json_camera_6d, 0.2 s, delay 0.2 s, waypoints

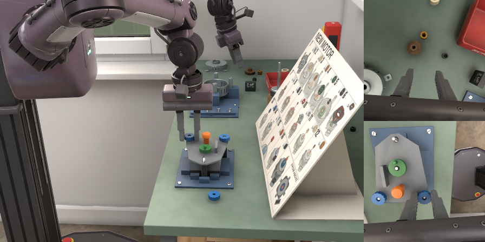R 18 33 1101, 4 90 43, -100 1 7, 24. L 191 -201 1596, 33 82 46, 24 40 -88, 40. Base. Camera 571, -4 -90 -43
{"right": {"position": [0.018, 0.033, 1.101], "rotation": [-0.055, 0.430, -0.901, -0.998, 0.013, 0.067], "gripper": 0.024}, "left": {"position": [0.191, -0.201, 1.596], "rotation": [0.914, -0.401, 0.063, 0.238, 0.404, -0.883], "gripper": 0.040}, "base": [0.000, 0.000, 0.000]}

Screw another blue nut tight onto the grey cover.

{"right": {"position": [0.018, 0.032, 1.101], "rotation": [-0.845, 0.258, -0.469, -0.534, -0.345, 0.772], "gripper": 0.000}, "left": {"position": [0.191, -0.201, 1.596], "rotation": [0.914, -0.401, 0.063, 0.238, 0.404, -0.883], "gripper": 0.040}, "base": [0.000, 0.000, 0.001]}
